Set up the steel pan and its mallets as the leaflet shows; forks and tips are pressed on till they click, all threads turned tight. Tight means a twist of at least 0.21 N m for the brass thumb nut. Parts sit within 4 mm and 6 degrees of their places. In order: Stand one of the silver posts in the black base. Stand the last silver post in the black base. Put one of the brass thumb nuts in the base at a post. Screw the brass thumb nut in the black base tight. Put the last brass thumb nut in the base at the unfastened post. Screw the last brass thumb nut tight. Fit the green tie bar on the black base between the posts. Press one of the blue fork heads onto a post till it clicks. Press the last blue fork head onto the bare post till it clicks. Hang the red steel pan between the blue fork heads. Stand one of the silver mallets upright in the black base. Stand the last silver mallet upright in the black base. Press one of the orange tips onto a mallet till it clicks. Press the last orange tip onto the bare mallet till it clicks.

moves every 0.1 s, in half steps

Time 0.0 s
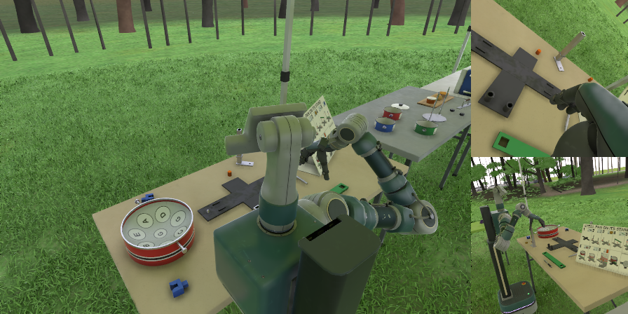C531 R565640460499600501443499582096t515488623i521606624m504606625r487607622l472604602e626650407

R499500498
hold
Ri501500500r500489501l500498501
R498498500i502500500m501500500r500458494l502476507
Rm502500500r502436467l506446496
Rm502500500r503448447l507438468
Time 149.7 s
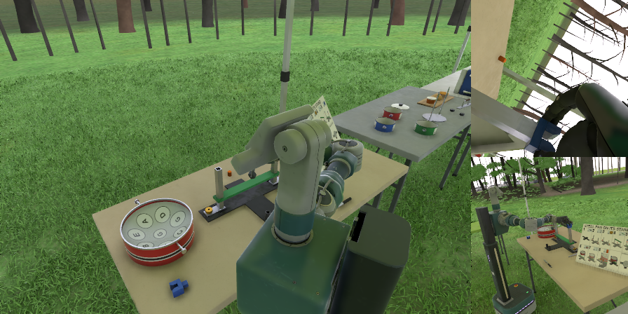C531 R539649525581521554444502583032t513521624i523567625m509567625r490543555l478542550e591626457

R499490496500500498500
hold
Rt503537487i498482494m497483493
R497492495t500513497i499494498m499494498
R497490495t499500500i500501500m500501500
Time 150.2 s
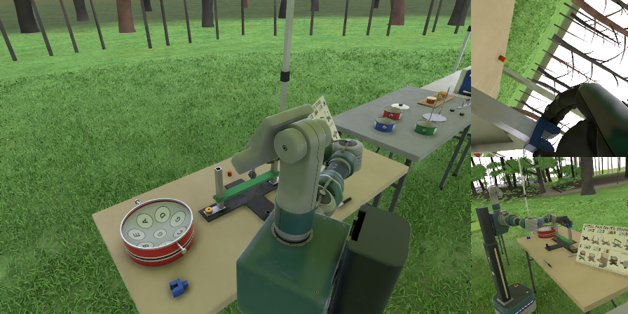C531 R539648525582521554444502583033t514520625i524568625m509568625r490543555l478542550e591626457

Rt499499500i500501500m500501500
Rt499499500i500502500m500502500
R498498493t499499500i500502500m500502500
R495498495t500495499i499505500m500505500r500499501l500499501
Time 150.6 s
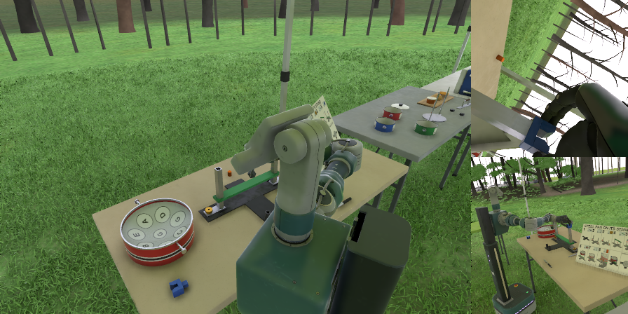C531 R538647524582520554444501583038t514518625i524571625m509571626r490543555l478542550e591626457

R490494491t500492499i500510500m499510500r500499502l501497503
R483488485t501490500i500514500m498514500r500498506l500499504
R465478468497492505500t501490500i500515500m498514500r500499504l501499506
R446470451493480511500i500508500r500498507l501499505
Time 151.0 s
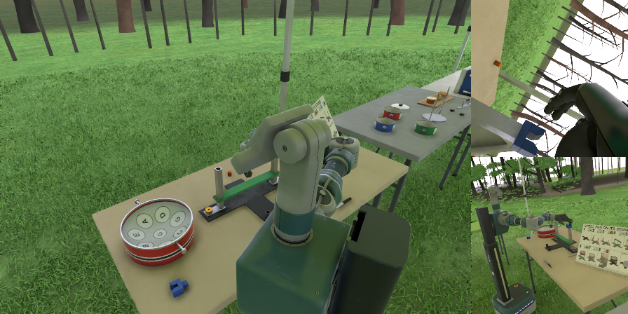C531 R532644520579523557441502581065t515507624i524587626m507586626r490541561l478540556e588625459

R430474433483464518500t500497500m499504500r500499505l500500503
R419484420475450525500r500499504l500500502
R415492412468442527500l500500502
R411494412465440524500r500500501
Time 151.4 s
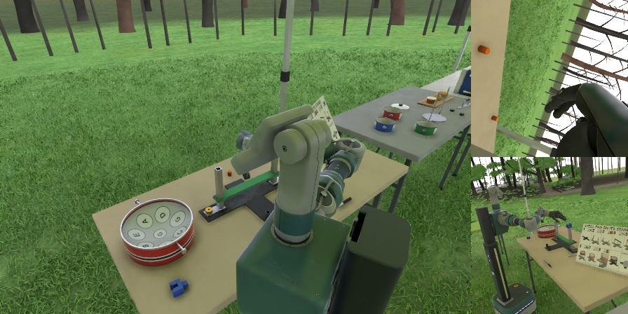C531 R514642505549546574416502554068t515505624i524588626m507588626r490540565l478539559e591626457

R409494413462440519500
R407494412459440516500
R411496412458440512500
R413496410457440508500
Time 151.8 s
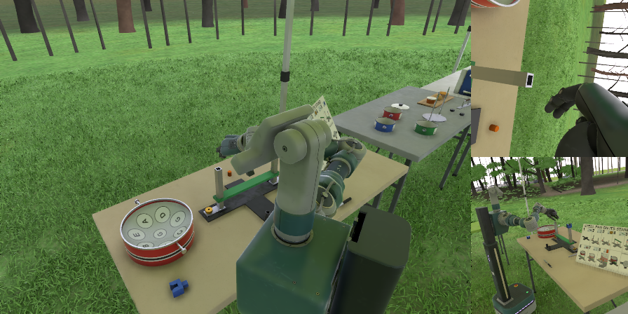C531 R493642487511570570401502513068t515505624i524588626m507588626r490540566l479539560e591625457

R418496409456440501500
R420496408457440497500
R426496403458440494500
R430496400457440491500
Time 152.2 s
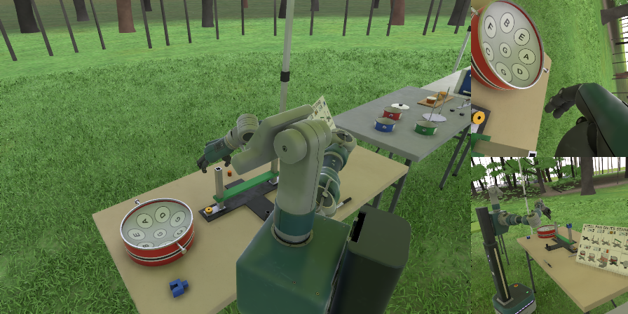C531 R476642467488588546405503470068t515505624i524588626m507588626r490540566l479539560e583620462

R433496397458440485500e433450527
R436498395462440480500
R441496392465440477500
R446500385466440473500
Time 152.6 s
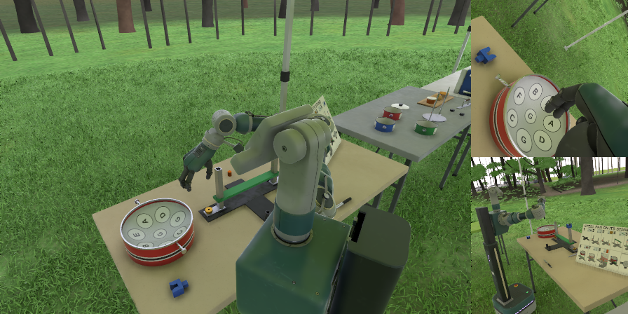C531 R463642444489598515427502432068t515505624i524588626m507588626r490540566l479539560e565608468

R451498383470442470500
R454500379473442466500e353462502
R457504376478440464500e344464488
R461510377481440462500e336478473
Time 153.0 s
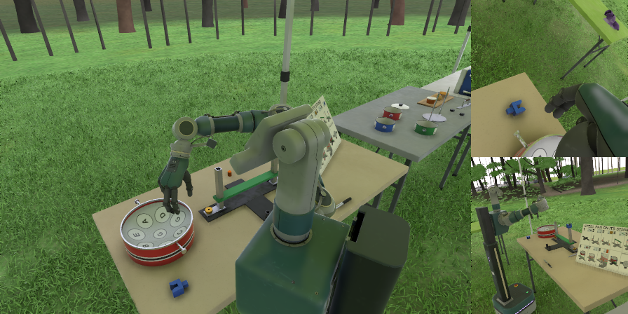C531 R454642418511599498463502407068t515505624i524588626m507588626r490540566l479539560e535599469

R464522380487442460500e331496457
R467534386491442461500e329512440
R469554395496442460500e332528422
R472576406500442459500e342548408
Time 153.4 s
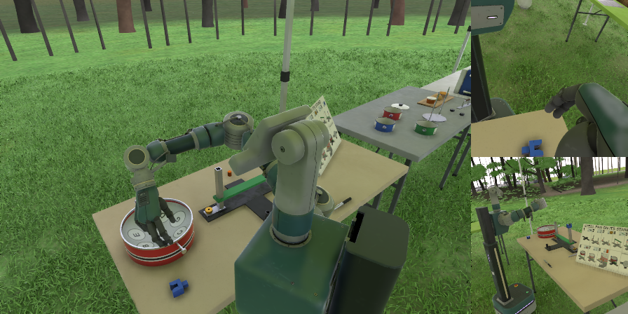C531 R447651396540591503506501400068t515505624i524588626m507588626r490540566l479539560e499601457

R480606425503444462500e360566401
R487626447506448467500e385582401
R495632472509458473500e415586412
R499626487509470482500e443580432
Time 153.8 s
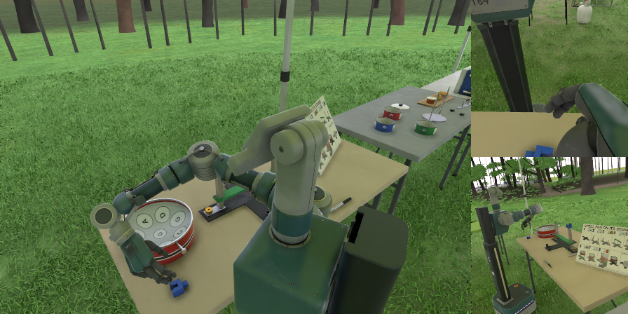C531 R445676387556579524539500408068t515505624i524588626m507588626r490540566l479539560e474616437

R501604494507480489500e469564451
R501574496503488495500e482550466
R500540498e488528481
hold
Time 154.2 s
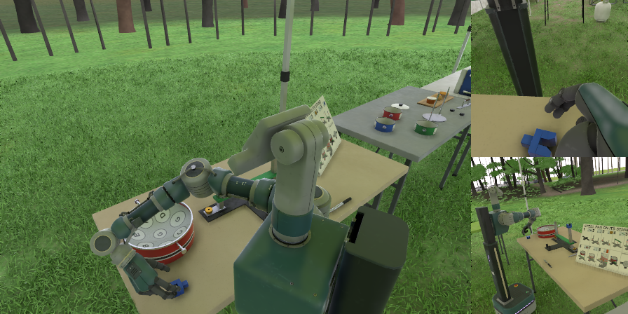C531 R445690387558576530546500411068t515505624i524588626m507588626r490540566l479539560e469627429

R500500498
hold
R502502499t500503500i500498500m500497500
R507514498500498500500t500505500i500496500m500495500
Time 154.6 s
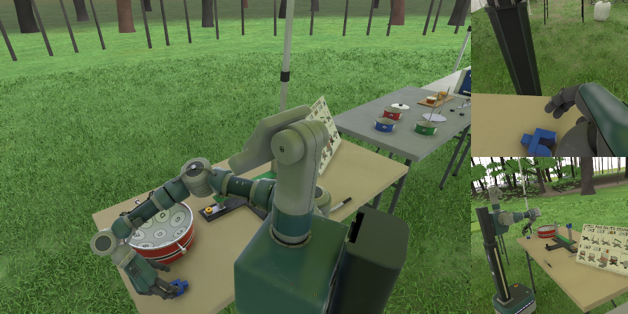C531 R445690387557577529546500411066t515506624i524587626m507587626r490540566l479539560e469627429

R513530497t500505500i500496500m500495500
R511538497500498502500t500505500i500496500m500495500
R507536496500498502500t500505500i500495500m500495500
R503528497i500495500m500495500
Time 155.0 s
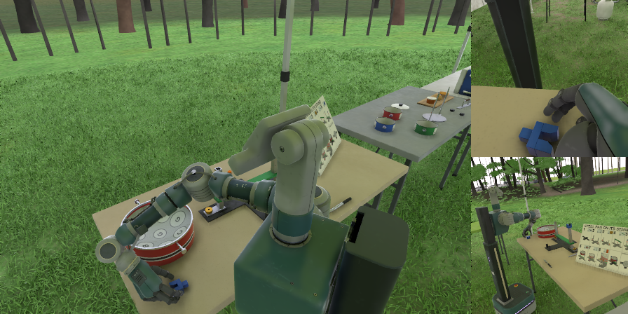C531 R447698387556577530547500412054t515512624i524581626m507581626r490540566l479539560e470631429

R503518497t500504500i500495500m500494500
Rt500504500i500495500m500494500
Rt500504500i500495500m500494500
Rt500504500i500495500m500494500
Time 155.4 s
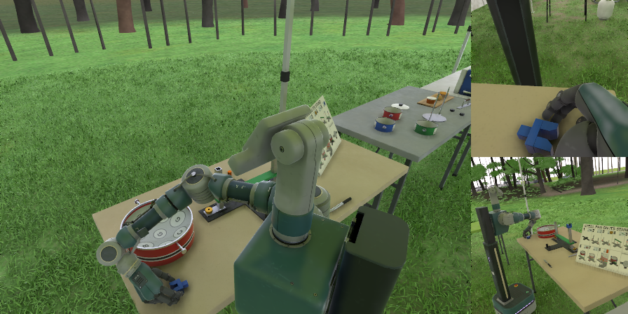C531 R447699387556577530547500412043t515517624i524575626m507573626r490540566l479539560e470633429

Rt500504500i500494500m500494500
R500500498t500504500i500494500m500494500
Rt500504500i500494500m500494500
Rt500499500i500494500m500499499
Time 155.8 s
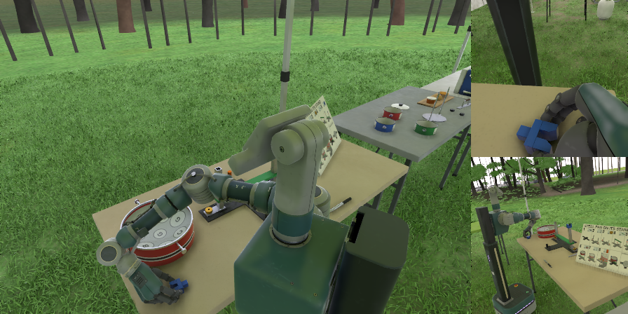C531 R447699387556577530547500412036t515518625i524569626m507568626r490540566l479539560e470633429

Rt500506499i500497499m500496498
Rt501520496i499492498m499491496r500500498l500500498
Rt503533491i498487496m499485495r500500497l501500497
Rt503536488i498484495m499483493
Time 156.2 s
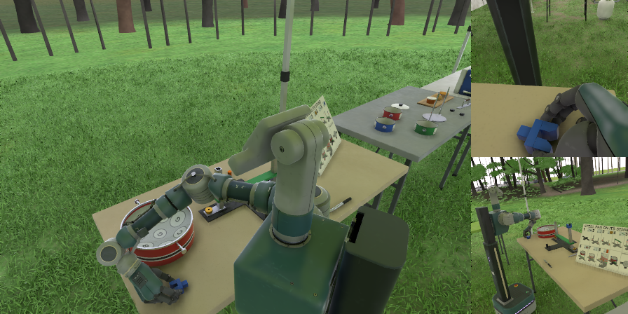C531 R447700387556577530547500412033t515520624i523568625m506568625r490540564l479539557e470633429

Ri498483494m499482493r500500497l501501497
Rr500500497
Rl500500498
Rr500500497l500500498
hold
Rr500501497l500501498
R500500500
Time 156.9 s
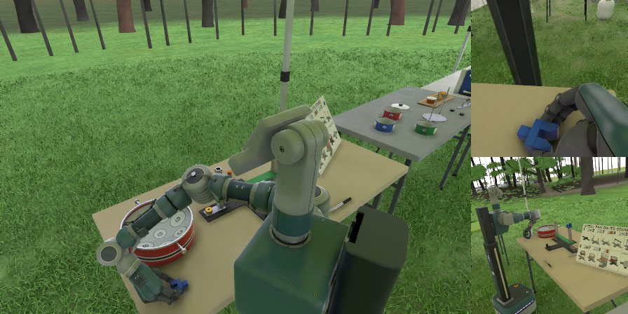C531 R447700387556577530547500412032t515521624i524568625m506568625r491540558l479541553e470633429

hold
Rr499501499l500501498
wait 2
R502458499500506502500r500501499e506466516
R502412500499516506500e517442539
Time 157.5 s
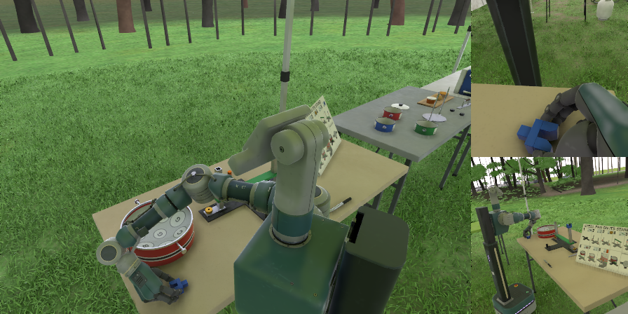C531 R447697387556577529546500411032t515521624i524568625m506568625r490542557l478542551e470631430

R501376502497528514500
R503362503493536519500
R504354507492544523500
R505356512496552526500
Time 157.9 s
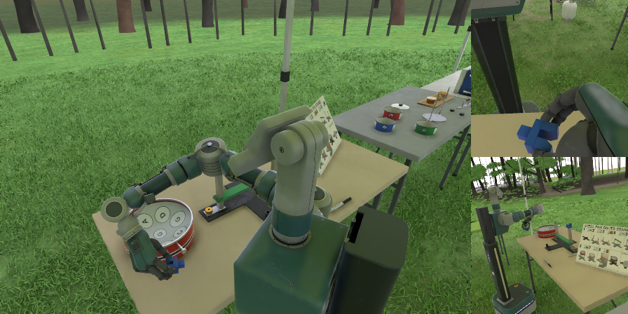C531 R447669388551585513523501403032t515521624i524568625m506568625r490542556l478542551e481615445

R509364521499558529500
R515374531500562531500e620432574
R520394544502562532500e632442566
R522416553506564533500e637452553
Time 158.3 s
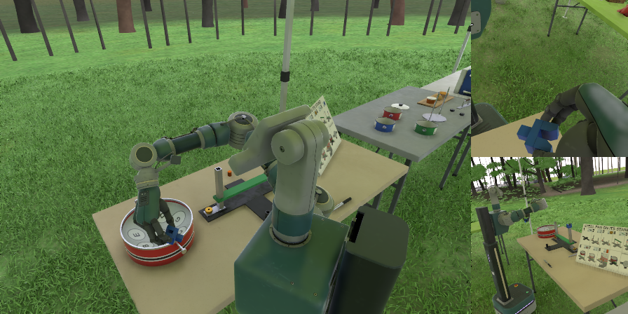C531 R449643394532595495480501402032t515521624i524568625m506568625r490542556l478542551e506601460

R526442562513564530500e638464541
R528460569515564529500e641478531
R530478578518562527500e637492522
R531492582523562524500e629500512
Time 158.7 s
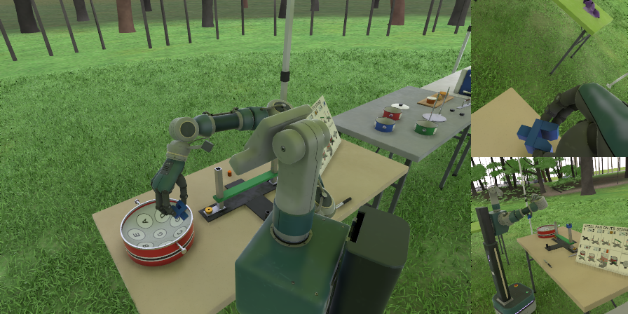C531 R454634409508600495437501422032t515521624i524568625m506568625r490542556l478542551e535595467

R532498584526562521500
R530500584528564519500
R530500584531564516500
R528500583534564513500
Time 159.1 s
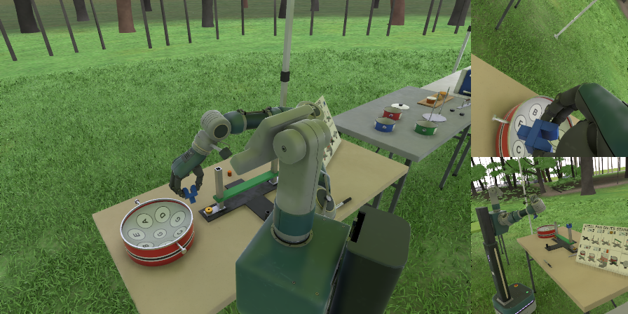C531 R461634428496599514409502458032t515521624i524568625m506567625r490542556l478542551e556598467

R526500583535564509500
R526500585536564505500
R526500585537562501500e505488495
R526500587536564497500e489478495
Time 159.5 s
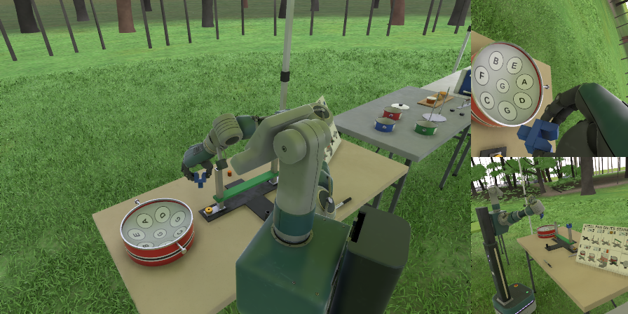C531 R467634447503593537400502503032t515521624i524568625m506567625r490542556l478542551e562598466

R524500586535564492500e470472497
R521500588534564488500e455470497
R521502588533564484500
R521502588532564479500
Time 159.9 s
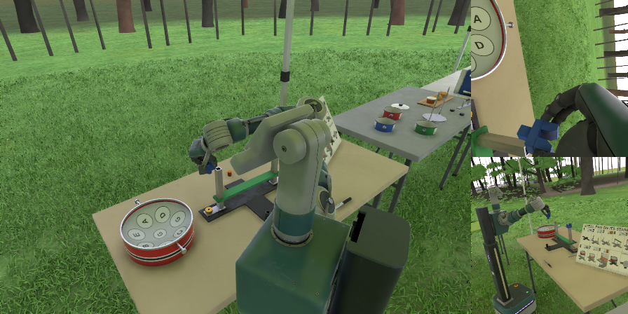C531 R473634466529582550412502548032t515521624i524568625m506567625r490542556l478542551e554592466

R520502583531564477500e426462490
R516506574527562476500e422466489
R511524546519544480500e435484494
R504542517509524488500
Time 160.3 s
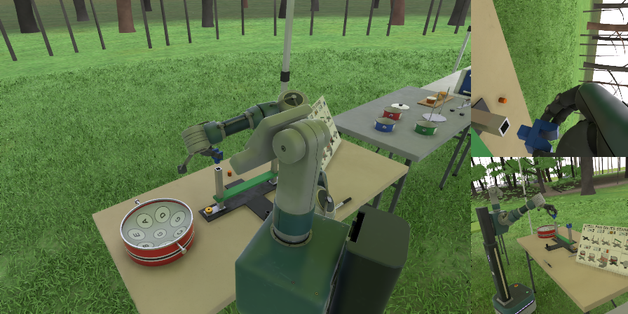C531 R477636481560567544439502579032t515521624i524568625m506567625r490542556l478542551e541586464

R504534501
hold
R501500496502500499500
hold
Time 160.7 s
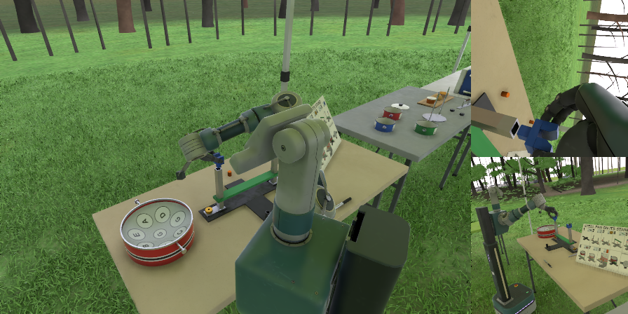C531 R478641482563565543442502582032t515521624i524568625m506567625r490542556l478542551e538588465

hold
hold
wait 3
R499498496
hold
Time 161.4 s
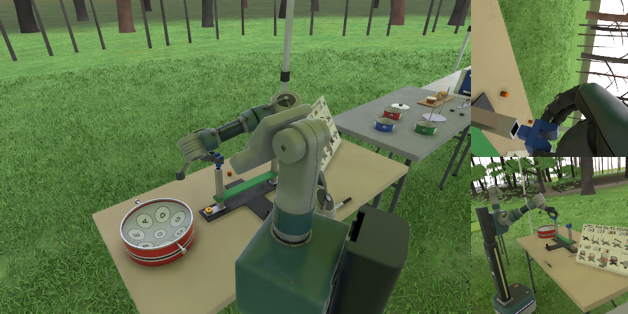C531 R477641482563564543442502582032t515521624i524568625m506567625r490542556l478542551e537587465

R501498496
hold
R501500496500502500500
R499502496
R497504495500502502500
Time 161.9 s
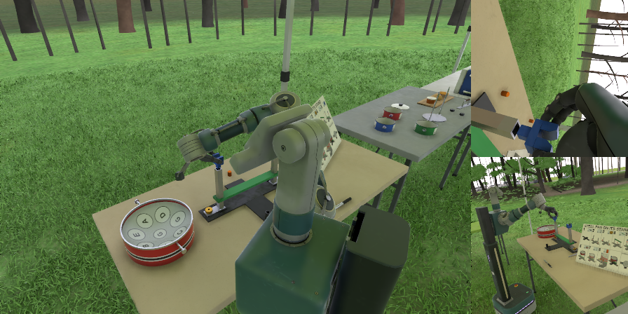C531 R477641481564564542443502582032t515521624i524568625m506567625r490542556l478542551e537588465

R499508496t502535488i498482495m500483494r500501500
R501510496
R503510497
R500510498
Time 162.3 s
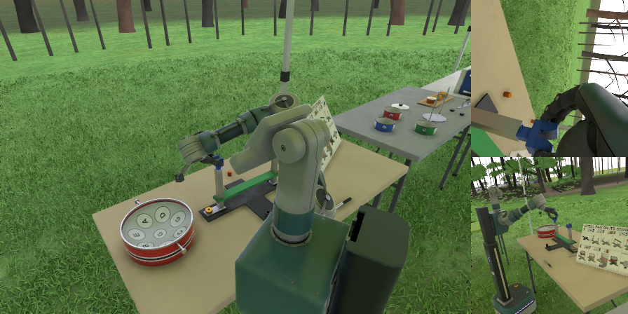C531 R477643481563565542443502582032t513521624i524568626m507568626r490543556l478542551e536588465

R500514498
R503514497
hold
Rt505534489i497482494m498481493
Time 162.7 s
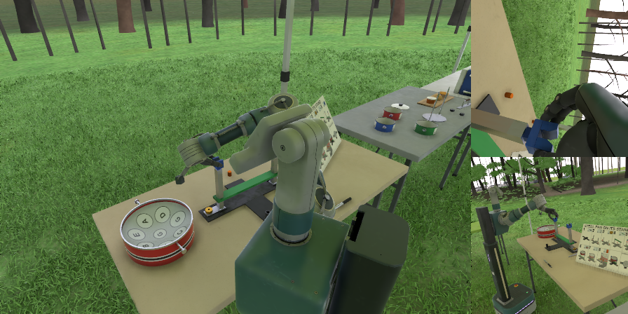C531 R477645482563565542443502582032t513521624i524568626m507568626r490543556l478542551e536589465

hold
hold
R501506494504502501500t505543482i498477491m499477490
R501514494507504504500t505545480i498475491m499476489
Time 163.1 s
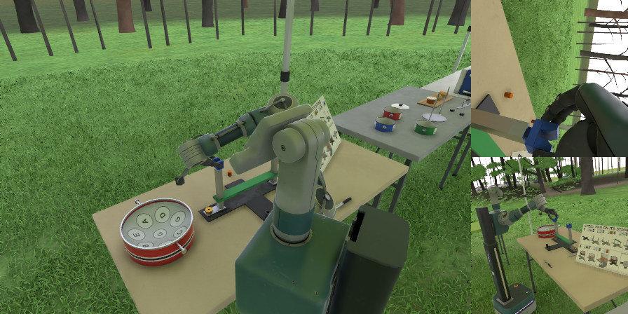C531 R477646481563565543444500583032t515521624i523568626m506568626r490543556l478542551e535589465

R501520494507502504500t505546479
R501522494
R501524494503500503500
R503530495e494508500
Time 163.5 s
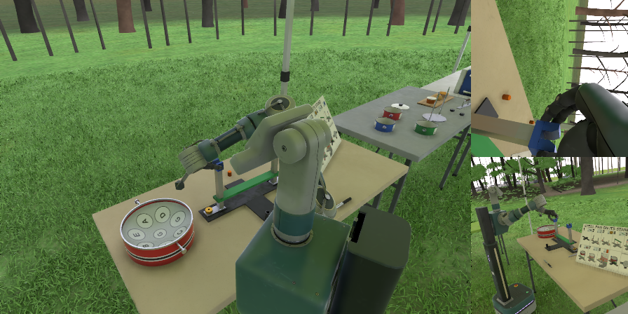C531 R477648481561564546445494583031t509522624i523568626m505569626r490543556l478542551e534591466

R505532497500500500500
R505534497498500500500
hold
R505530497
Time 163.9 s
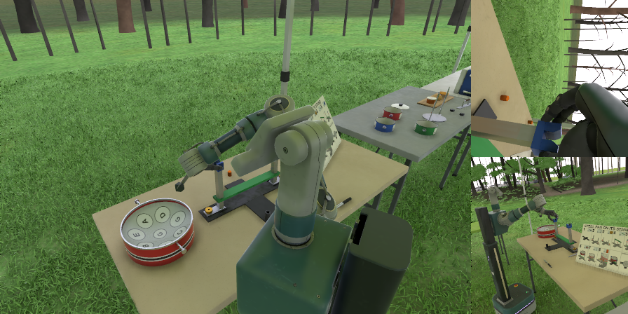C531 R477649481561564547446491583031t507523623i522568626m504570626r490543556l478542551e533591465

R504518499491498496500
R504504499489498493500
R504494499489498493500
R502488499
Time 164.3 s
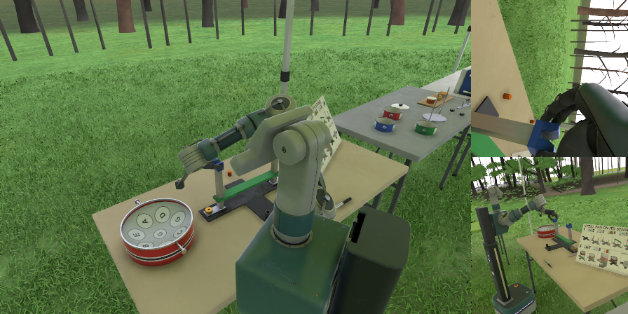C531 R477648481562564544445497583032t512522624i523568626m506569626r490543556l478542551e534590465

R503488497
R501490494498500500500
hold
Rt505546480i497476491
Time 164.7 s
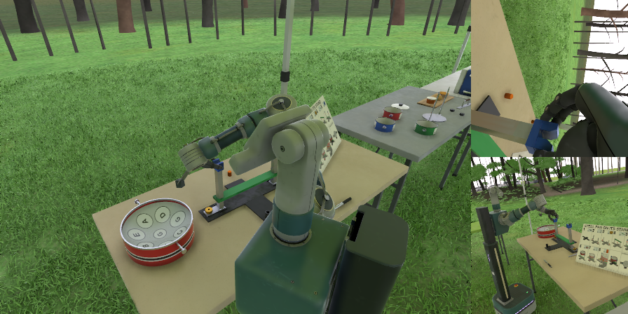C531 R477647481562565544444498583032t513522624i524568626m506568626r490543556l478542551e535590465

Rt503536488i497482494m499481492
Rt501513498i499494499m500493498
R500490494t500499500i499500500m500501500
Rt500499500i500501500m500501500
Rt500498499i500501499m499501499
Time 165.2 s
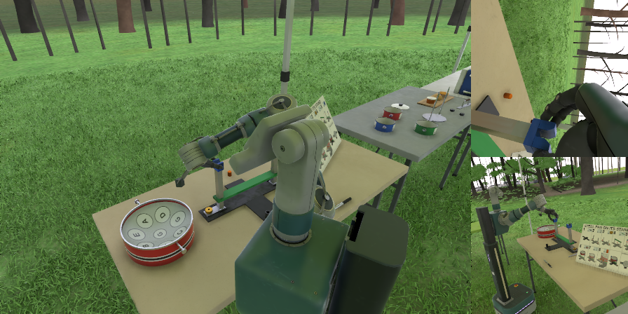C531 R477646481563565544444498583037t514520624i524571626m506571627r490543556l478542551e535590465

R497494495t499498499i500501499m500501499
R495492495t500495499i500504499m500504499r500499501l500499501
R494488492t501493500i499510500m500509499r500498504
R487482486t501493500i499510500m500510499r500499503l500498505
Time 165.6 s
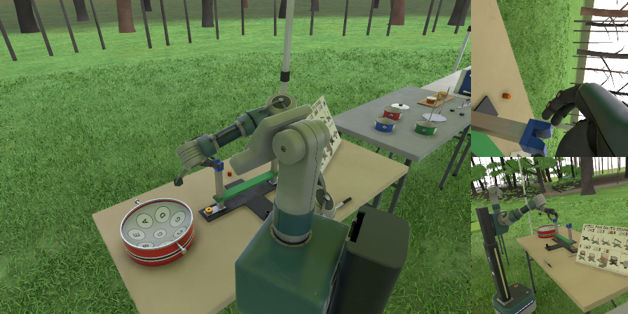C531 R476644480563565543444498583049t514514624i524578625m506578625r490541558l478541552e534589465

R466474471497490503500t501496501m500506500r500499507
R444470453494476509500i500502500r500499505e480480489
R429490437486460515500r500499505l501499503e489488493
R423518429479446519500l501499503e501504502
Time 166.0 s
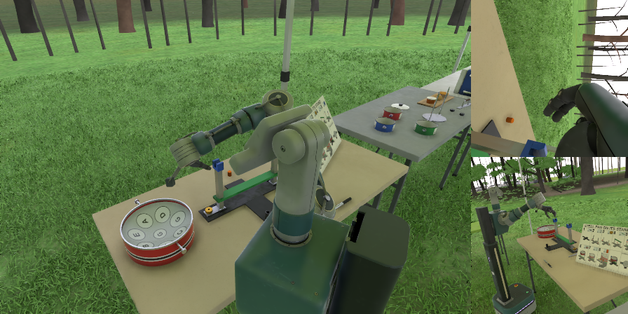C531 R463641470548572550429499570055t515511624i523582625m506582626r490540565l478539557e530586463

R421534429475438518500t500501500r500500502
R421536429471436517500l500500502
R419536428469438515500
R419536430468438511500e501530513
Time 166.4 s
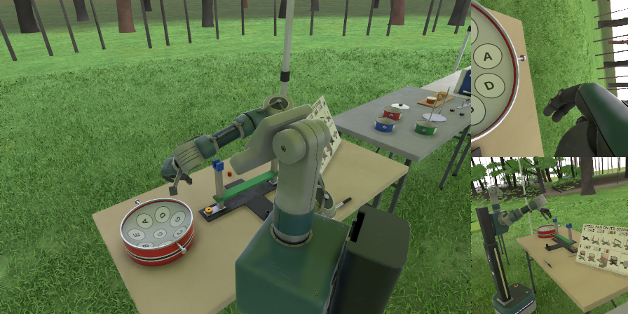C531 R444649456516586549405499532055t515512624i523581625m506582626r490540566l479539559e531590465

R416538431467436506500e493530511
R416538433466436504500e485532509
R420536434467438502500e474534506
R423534439468442498500e459530500
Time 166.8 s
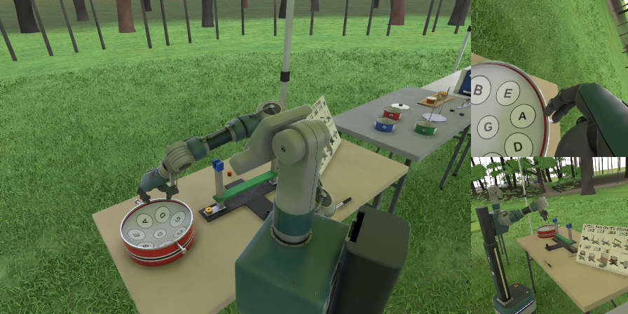C531 R426657442497595531401501488055t515512624i524581625m506582626r490540566l479539559e526596466

R429532445472448497500
R434528450476454496500
R441526454479458495500
R445526457482460491500
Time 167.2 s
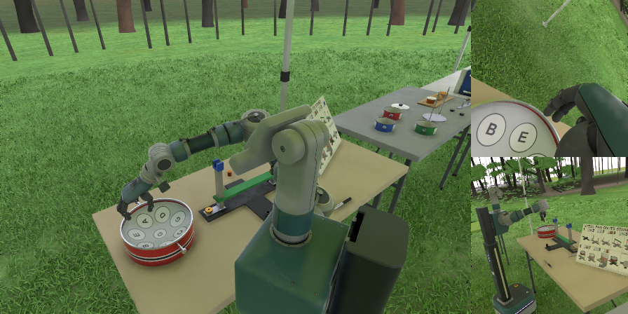C531 R413663432494599513410500456055t515512624i523581625m506582626r490540566l479539559e514602465

R442528459482460489500
R443530457482460489500
R454540462486468490500
R470544472491478494500
